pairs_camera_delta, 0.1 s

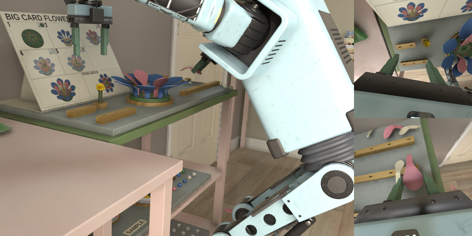R 88 -211 1672, -63 63 45, 43 -19 88, 50. L -237 -184 1050, -5 97 25, 76 -13 64, 71. Base. Camera 1085, 5 -97 -25

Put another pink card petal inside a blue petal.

R: position x=-4 y=-7 z=-20 rotation rx=+0.0 ry=-0.3 rz=-4.0 grip=-3 | L: position x=+0 y=+0 z=+0 | base forward=+0 left=+0 turn_left=+0.0
